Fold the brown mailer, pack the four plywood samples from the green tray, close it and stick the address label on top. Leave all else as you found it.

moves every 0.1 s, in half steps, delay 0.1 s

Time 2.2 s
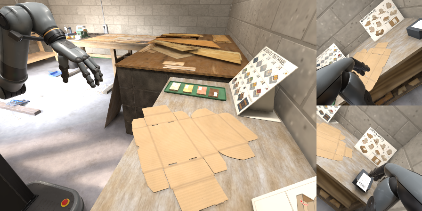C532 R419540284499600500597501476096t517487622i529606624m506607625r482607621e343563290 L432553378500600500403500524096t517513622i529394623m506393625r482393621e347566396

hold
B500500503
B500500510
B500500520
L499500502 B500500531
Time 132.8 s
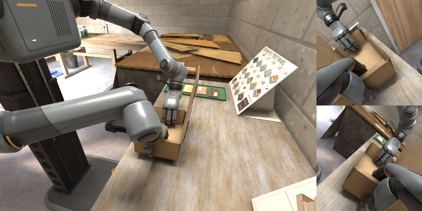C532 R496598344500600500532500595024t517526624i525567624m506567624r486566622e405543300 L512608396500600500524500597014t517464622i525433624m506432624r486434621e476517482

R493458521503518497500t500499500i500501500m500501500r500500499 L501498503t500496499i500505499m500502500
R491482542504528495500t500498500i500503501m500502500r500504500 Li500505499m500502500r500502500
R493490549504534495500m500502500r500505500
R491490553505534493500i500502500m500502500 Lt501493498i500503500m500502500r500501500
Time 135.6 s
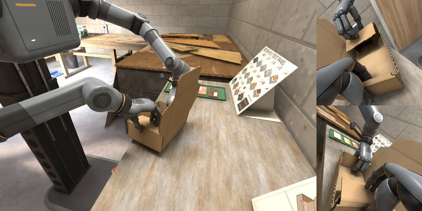C532 R492589363522597513582474551043t509507623i525564623m506567624r486564621e381555309 L517607402500600500525500597016t511472623i525441622m506438623r486436621e476517484

R533516488510480496500t508521499 L489504489499500502500
R535512489510480498500
R536510491508482497500 L490504487
R535508493507482499500 L490504487500502500500
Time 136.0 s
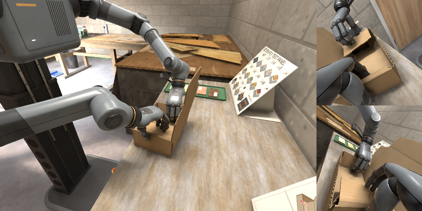C532 R498592359522595521574470560045t510506623i525566624m506568624r486564621e389547300 L517607402501600501524499597016t512472624i525441622m506438623r486437621e476517484

R524504499505488498500 L489504489
R512504507 L489504489499500502500
R504504510 Li500501500
hold
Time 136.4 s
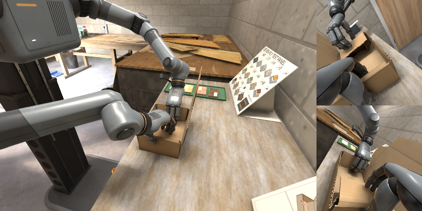C532 R503593356521594525567467567045t510506623i525566624m506568624r486565621e395543297 L517607402502600502524498597016t513472624i525440623m506438623r486438620e476516484

hold
R498498504t507518500i500503501m500502500r500503500
R492492492t507511500i501510501m500509500r499509500
R485484479t506504501i501515501m500513500r499514500
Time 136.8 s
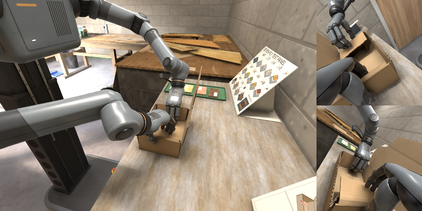C532 R502592356521594526567467567044t511508623i525568624m506569625r486567621e395543296 L516607402501600502524498597015t513471624i525440623m506438623r486438620e476516484

R480474470t505502500i501513500m500512500r499511500 Lt504483495i500502499
R472458469502504501500t504502500i501508500r499510500 Lt503487496i500504499m500501500r500502500
R466440473502510501500t503503500 Lt501491498i500505499r500503499
R457436493499520502500 Lt501492498
